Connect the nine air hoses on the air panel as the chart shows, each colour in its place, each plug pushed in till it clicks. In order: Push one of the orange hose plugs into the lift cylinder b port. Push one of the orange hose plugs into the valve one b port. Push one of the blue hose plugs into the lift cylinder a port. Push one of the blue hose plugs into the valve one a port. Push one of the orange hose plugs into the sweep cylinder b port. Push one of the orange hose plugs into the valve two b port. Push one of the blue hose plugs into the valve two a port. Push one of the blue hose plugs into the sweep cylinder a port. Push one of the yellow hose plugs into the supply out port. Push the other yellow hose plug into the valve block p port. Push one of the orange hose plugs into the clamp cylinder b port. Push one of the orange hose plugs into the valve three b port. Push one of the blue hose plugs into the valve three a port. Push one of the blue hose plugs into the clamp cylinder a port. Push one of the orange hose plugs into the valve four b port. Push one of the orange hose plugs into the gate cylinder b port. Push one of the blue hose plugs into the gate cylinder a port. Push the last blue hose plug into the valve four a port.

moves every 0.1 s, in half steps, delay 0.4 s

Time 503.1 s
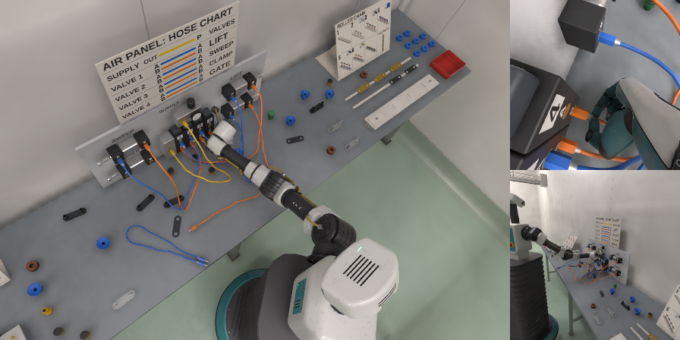C564 R493851450442581506570547554000t518536606i519552609m507545563r490543556l478542551e552790369

R501494496
R501494496
hold
hold
hold
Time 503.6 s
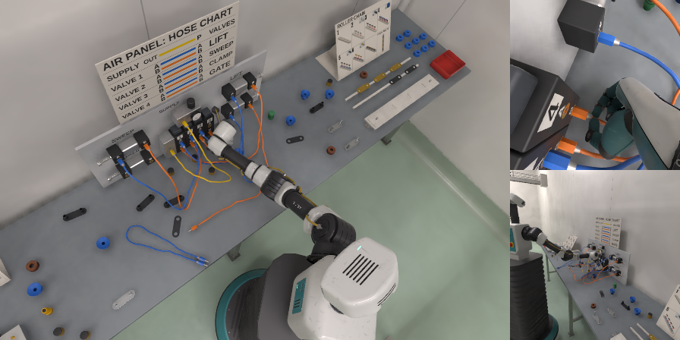C564 R493851450441581506570547554000t518536606i519551609m507545563r490543556l478542551e554791370

Rt501509495i502492493m500500503r500499502l500499501
Rt500499500i500504497m500499506r500498505l501499503
Rt500493501i499512499m499499510r500496507l501498507
Rt500491503i499513500r500498507l501499505
Rt500491503i499511501r500499505
Rt500497499i499504500m500500502r500501503l500500502
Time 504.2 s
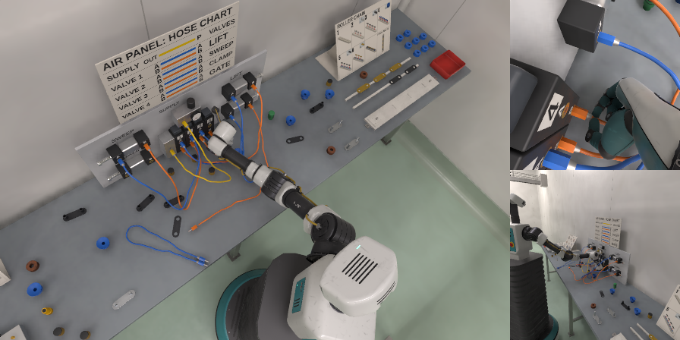C564 R493850450441581506570547554000t518537605i519555608m507544567r490542559l478541553e555791370

Rm500500502r500500502
R504494496l500500502
R514480494t500501500i500499500
R526468489l500499501
R544460475
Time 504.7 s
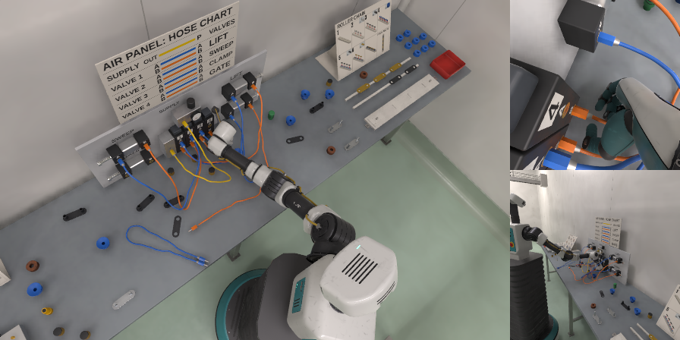C564 R493850450441581506570547554011t518528607i517566608m506543573r490540565l479540558e555791369

R556460456
R564462436
R566466422
R564470412500498500500
R561472407503492497500
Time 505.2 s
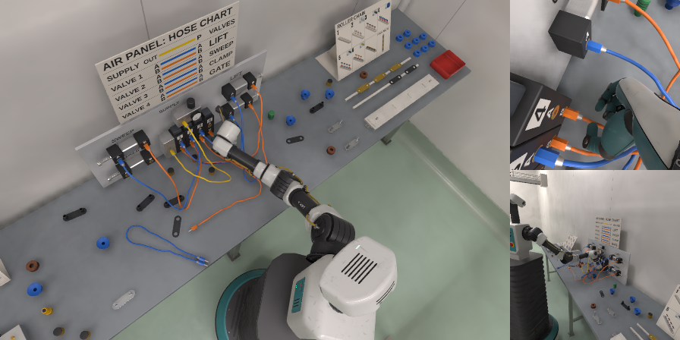C564 R500844446441581507570546554010t518529607i517565608m506543574r490540566l478539559e570794373

R552476399507482493500
R530484392514466488500
R510490388518452486500
R495494387519446488500
R492494390517448491500
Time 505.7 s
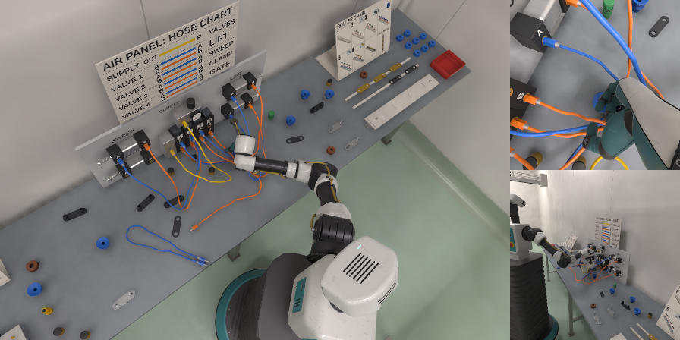C564 R515838427443582506568543559010t518529607i517565608m506543574r490540566l478539559e601783381

R491494397513454495500
R493494415508462500500
R495496449504478501500
hold
R497500497500498500500
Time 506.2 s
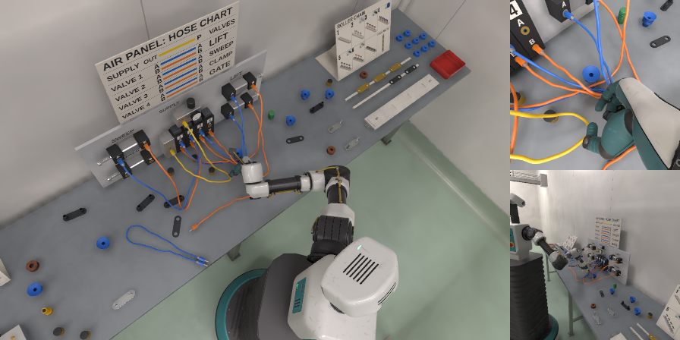C564 R516836398449586496539527588010t518529607i518565608m506543574r490540566l478539559e610789373

hold
hold
B501500507
B502501523
B503502540
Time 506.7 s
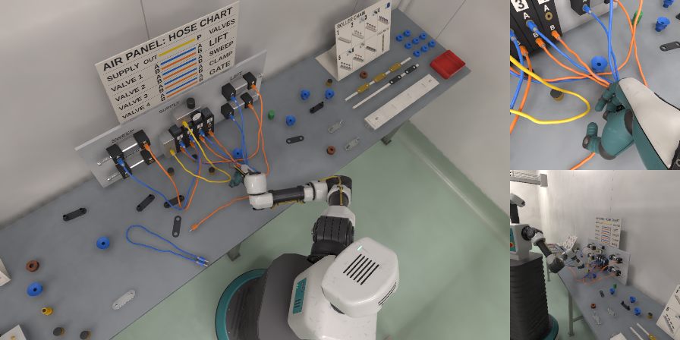C564 R515836394449586493533527591010t518529607i518565608m506543574r490540566l478539559e612792370

B504503551
B505503552
B504502542
B502501524
hold
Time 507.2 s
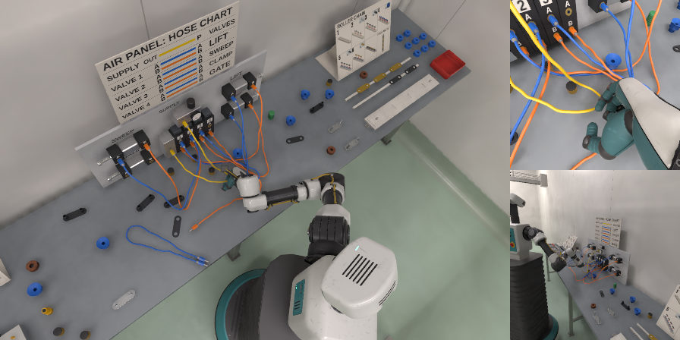C564 R499836386450586487522527594010t518529607i518565608m506543574r490540566l478539559e600792372

hold
hold
hold
hold
R491498489503488500500
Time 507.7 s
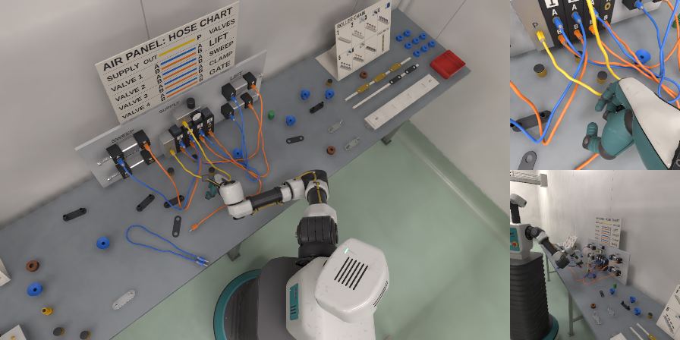C564 R491836381451586484516527595010t518529607i518565608m506543574r490540566l478539559e591792373

R489500479506476501500
R484500469508464501500
R482502463508458501500
R480504457510450503500
R480510455512446503500
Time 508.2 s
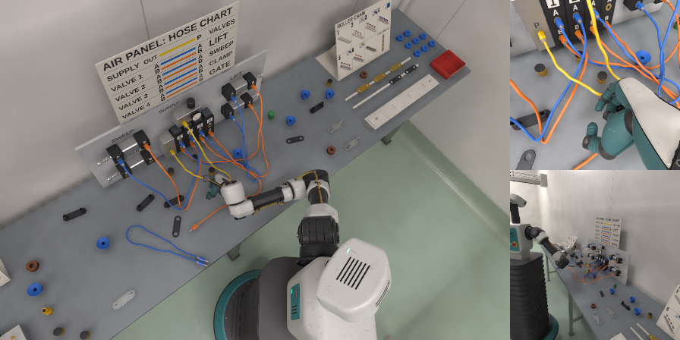C564 R491836379452586482510525596010t518529607i518565608m506543574r490540566l478539559e592792373

R482518453514442505500
R485526454514442505500
R486532455512442506500
R487538457512444506500
R491538462513450507500
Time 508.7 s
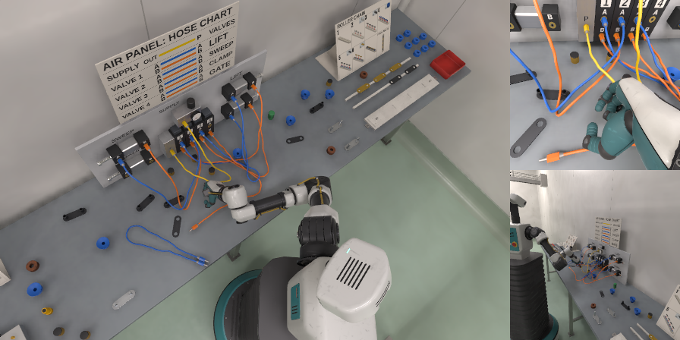C564 R487839369460587472470516594010t518529607i518565608m506543574r490540566l478539559e595797367

R494536469513456507500
R496530475512464506500
R497524482509472506500
R497514490505484504500
hold
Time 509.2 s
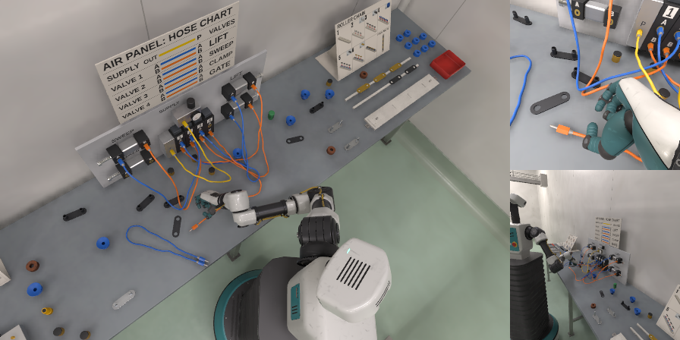C564 R485847360469589466432505573010t518529607i518565608m506543574r490540566l478539559e598802360

R499500498
hold
hold
hold
hold
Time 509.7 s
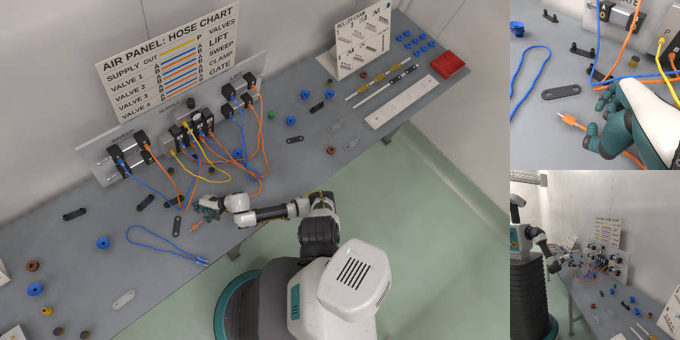C564 R485851358472590466423500564010t518529607i518565608m506543574r490540566l478539559e599803358

R494498499
R492500499
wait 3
R496510488502506499500
R494524479502512499500t500503499i501497499m500500499r500500499
R490534470500518500500t500501500i500499500m501500500r500501500
R490534470501518502500t500504498i501496498m500500499r500500499l501500499
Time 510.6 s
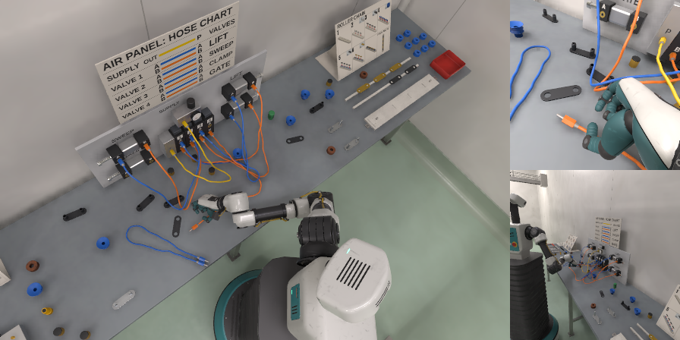C564 R484851358472590466423500564010t518529607i518565608m506543574r490540566l478539559e598804358

R492534476t500499500i499500500m500500501r500500501l501500500
R496532488500506500500t500503499i500497499m500500499r500500499l501500499
R496528495t500498501i500501501m500500501r500500501l500500501
R497522500i500501501
hold
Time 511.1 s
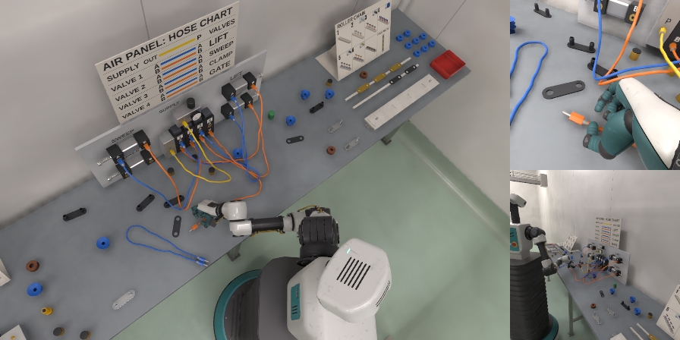C564 R483858354468590470431500572006t518532606i518563607m506543574r490540565l479539559e596814340

R499502498
hold
hold
Rt499500500
Rt499504500i500495500
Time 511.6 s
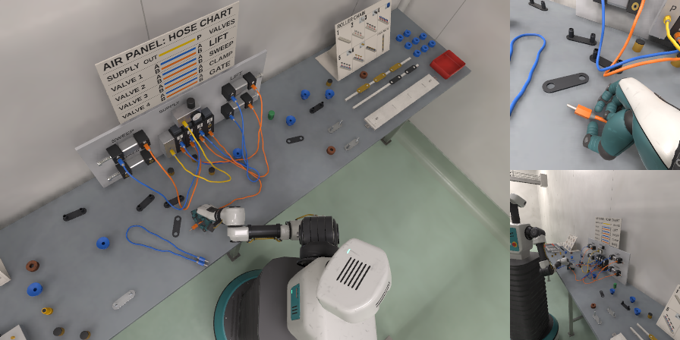C564 R482863353468590470432500573008t518530606i518564608m506543574r490540566l479539560e594815338

hold
hold
Rt500503500i501495500
Ri501495500
Rt500497500
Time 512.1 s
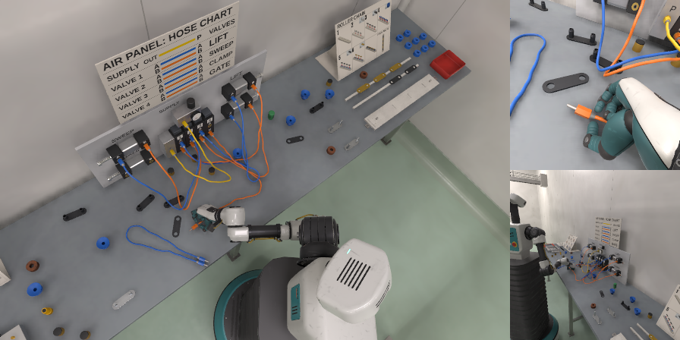C564 R482863353468590470432500573004t518533606i518561608m506543574r490540566l479539560e594815338

hold
Rt500503499i500496498m500500499r500500499l500500499
Rt501510496i501492495m500500497r500500497l501500497
Rt501514494i502489493
Rt501510496i502491495m500500497r500500497
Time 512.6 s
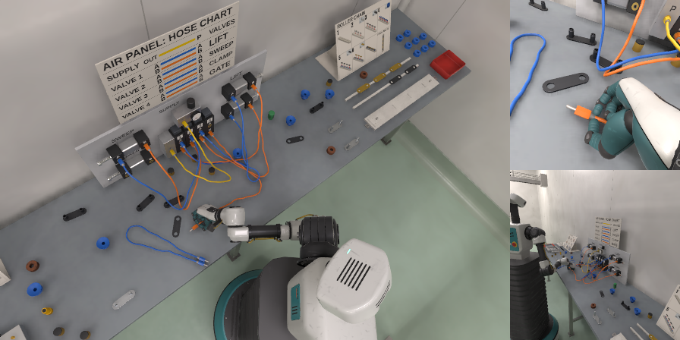C564 R482863353468590470432500573001t518533605i519555608m506543575r490540566l479539560e594815338

Rt500505498i501495498m500500497r500500497l501500497
Rm500500497r500500497
Rt501506498i501493497m500500497r500500497
Rt501508497i501492496m500500497r500500497l500500498
Rt501510496i502491495m500500497l500500498
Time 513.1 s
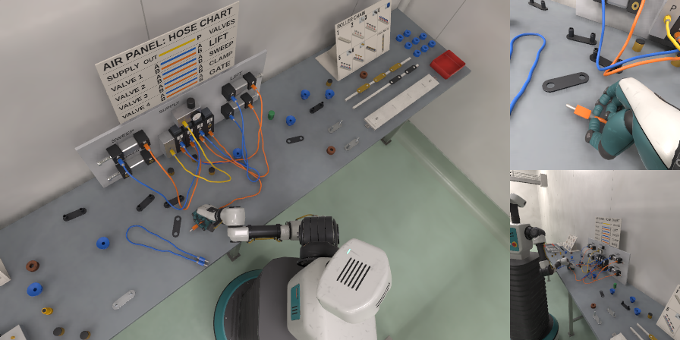C564 R482863353468590470432500573000t518536605i520554607m506543571r490540563l479539557e595815338

Rt501511494i502489493m500500497r500501497
Rt501513493i501488492m500500497l500501498
Ri498488493
Ri501488492m500501498r499501499
R499496498l500501499
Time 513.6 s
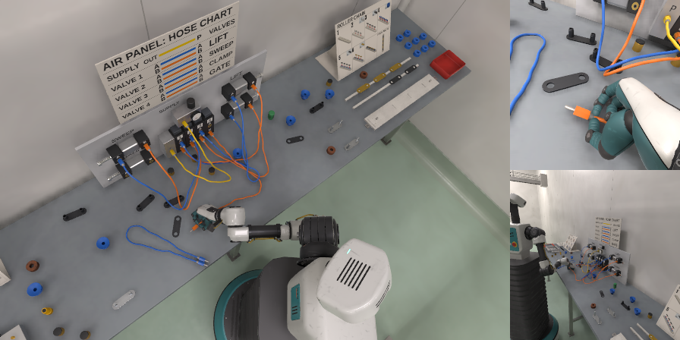C564 R482863353468590470432500573000t518537606i524553608m506544566r490540559l479539553e595815338

R499490498r499501499
R499478498t502512494i502489493m500501499r500501499
R498464497t502508497i501492496l500501499
R498456497t501506497i500494497r500502499
R498450497i501494497l500501500
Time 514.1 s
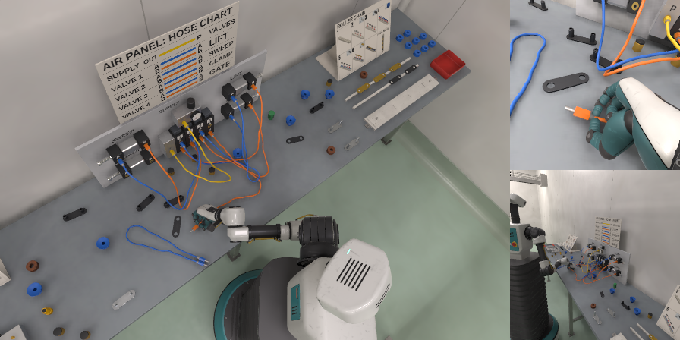C564 R482863353468590470432500573000t517537606i520553607m506545563r490541557l478541551e595815338

R499456498
R499472498
hold
hold
hold
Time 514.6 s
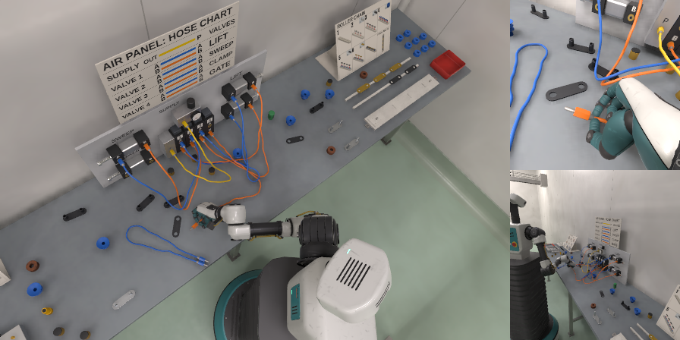C564 R482854353468590470432500573000t517536606i519554608m506545562r490543556l478542551e595813342

R479478506502508506500
R459458516503518513500
R439434526503528520500
R433422531504534525500
R428404538502542529500
R432396542497548530500i501493496
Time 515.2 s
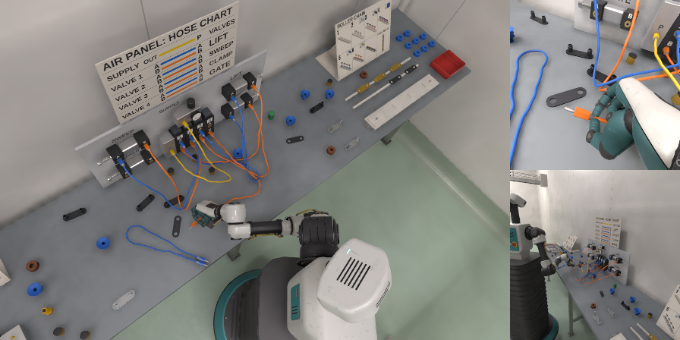C564 R478848355461588473437496578000t517536606i519554608m506545562r490543556l478542551e593814342

R441394545490552530500t502509496i502492495
R455398547485552529500t502510495i502490494
R471410547479552526500t502511494i502489493
R485420549476552521500t501510495i500490494
R495432549471552517500t501508496i500492495
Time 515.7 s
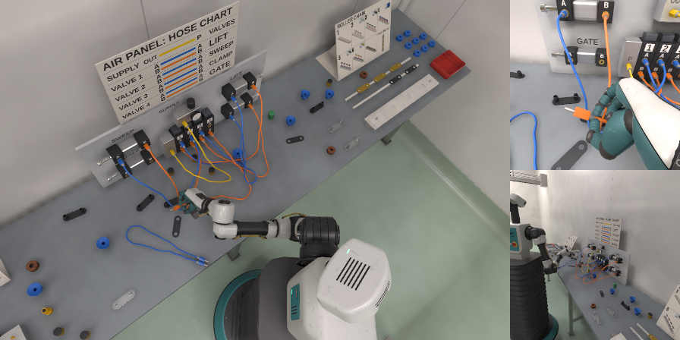C564 R462827365437577489468487594000t517537606i519553608m506545562r490543556l478542551e577817338

R502440546467550516500t502510495i501490494
R510448546463550514500t501509496i500491495
R514454545461548512500t502510495
R514464547459544509500t502511494i502489493
R510474550456538508500t503513493i503488492
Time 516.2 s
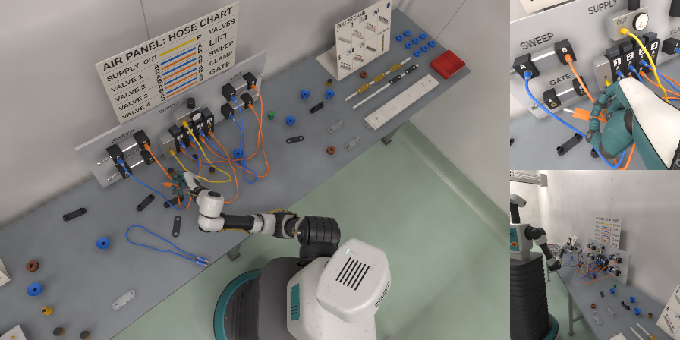C564 R458807378423563505514510598000t517537606i519553608m506545562r490543556l478542551e563815343

R497496552449526509500t503514492i503487491
R485520549444512510500
R478538540443500514500
R476550528439498516500
R475556524440502521500i503487492
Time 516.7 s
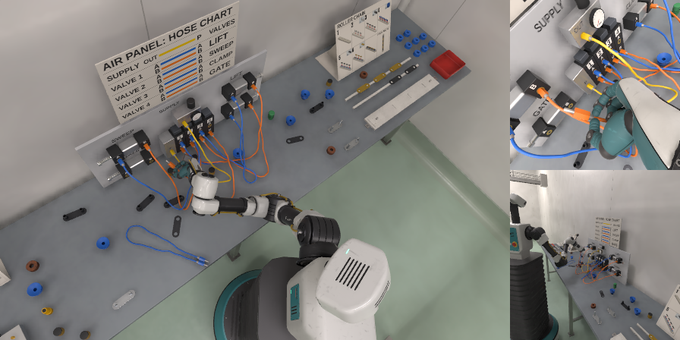C564 R460802389420559508540542581000t517537606i519553608m506545562r490543556l478542551e557805360

R474564525443508521500
R467586526452514516500
R458606517464518510500
R451612492477514500500
R448598472488508491500
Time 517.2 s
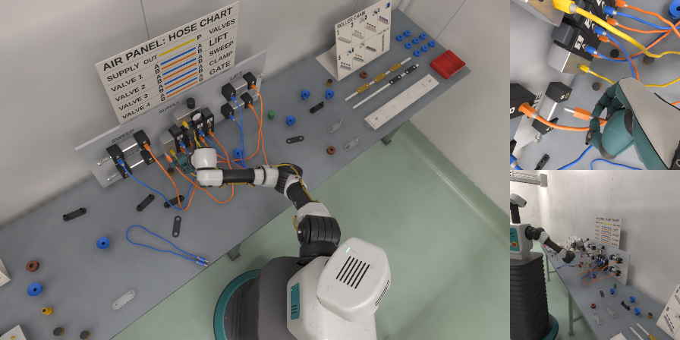C564 R454814397412546485533580550000t517537606i519553608m506545562r490543556l478542551e565788378

R446574469493502488500
R452550476497498490500
R467526487
R488510494500498497500
Rt502510495i502490495
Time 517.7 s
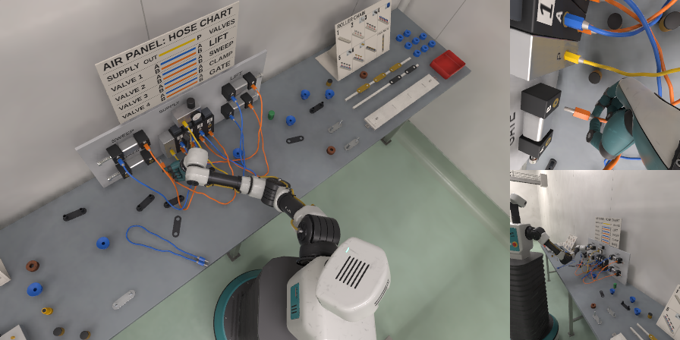C564 R441838396412544485538587530000t517537606i519553608m506545562r490543556l478542551e550800363

Rt501506497i501494497
hold
Rt502507496
R502496496
R504496495
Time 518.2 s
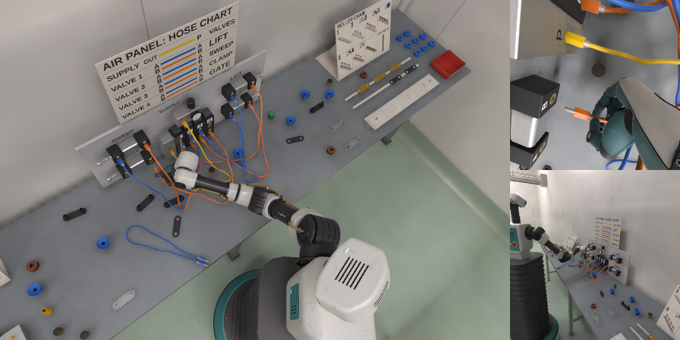C564 R438841396413546483540587530000t516536606i519553608m506545562r490543556l478542551e543800358

Rt502507497
R503494498
hold
hold
hold
R498502504
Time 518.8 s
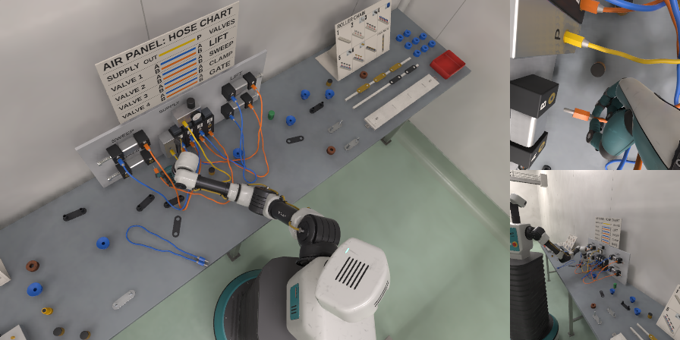C564 R439841395413546483540587531000t516536606i519553608m506545562r490543556l478542551e543801358

R494506512
R493508518
R493506518
R494504515
R493500513
